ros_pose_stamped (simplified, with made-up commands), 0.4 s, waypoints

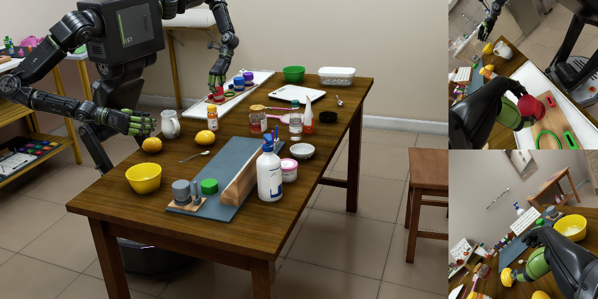R 378 -224 914, 42 87 -25, 90 -43 0, 66, tips 15 6 125, 21 87 125, 4 87 125, -12 87 122, -28 88 109. L 208 316 821, -1 0 -100, -12 99 0, 45, tips 20 -14 125, 25 -74 126, 6 -73 126, -10 -43 56, -22 -42 51. Base. Camera 1586 -1137 1514, -61 65 -45, 75 65 -9
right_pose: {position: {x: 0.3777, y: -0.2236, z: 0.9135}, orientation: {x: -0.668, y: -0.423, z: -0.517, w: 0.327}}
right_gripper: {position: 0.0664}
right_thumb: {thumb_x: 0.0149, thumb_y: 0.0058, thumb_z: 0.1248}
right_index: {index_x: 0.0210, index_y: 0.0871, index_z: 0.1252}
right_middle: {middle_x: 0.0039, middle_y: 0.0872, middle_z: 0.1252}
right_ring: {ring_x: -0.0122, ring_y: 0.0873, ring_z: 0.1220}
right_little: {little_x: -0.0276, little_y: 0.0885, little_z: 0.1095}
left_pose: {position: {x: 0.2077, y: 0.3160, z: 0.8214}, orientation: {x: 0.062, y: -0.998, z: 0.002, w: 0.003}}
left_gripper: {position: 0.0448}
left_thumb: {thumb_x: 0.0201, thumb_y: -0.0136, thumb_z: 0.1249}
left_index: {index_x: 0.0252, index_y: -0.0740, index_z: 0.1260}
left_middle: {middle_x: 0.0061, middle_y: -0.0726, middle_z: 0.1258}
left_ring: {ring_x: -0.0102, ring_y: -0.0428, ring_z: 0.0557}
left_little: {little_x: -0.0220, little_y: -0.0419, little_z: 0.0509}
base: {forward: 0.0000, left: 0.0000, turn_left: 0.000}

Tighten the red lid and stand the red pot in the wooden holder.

right_gripper: {position: 0.0667}
right_index: {index_x: 0.0206, index_y: 0.0872, index_z: 0.1258}
right_middle: {middle_x: 0.0040, middle_y: 0.0870, middle_z: 0.1251}
right_ring: {ring_x: -0.0122, ring_y: 0.0875, ring_z: 0.1220}
right_little: {little_x: -0.0278, little_y: 0.0898, little_z: 0.1094}
left_pose: {position: {x: 0.2076, y: 0.3159, z: 0.8205}, orientation: {x: 0.062, y: -0.998, z: 0.002, w: 0.003}}
left_gripper: {position: 0.0298}
left_thumb: {thumb_x: 0.0211, thumb_y: -0.0430, thumb_z: 0.1187}
left_index: {index_x: 0.0233, index_y: -0.0597, index_z: 0.1227}
left_middle: {middle_x: 0.0060, middle_y: -0.0585, middle_z: 0.1213}
left_ring: {ring_x: -0.0105, ring_y: -0.0422, ring_z: 0.0561}
left_little: {little_x: -0.0216, little_y: -0.0419, little_z: 0.0511}
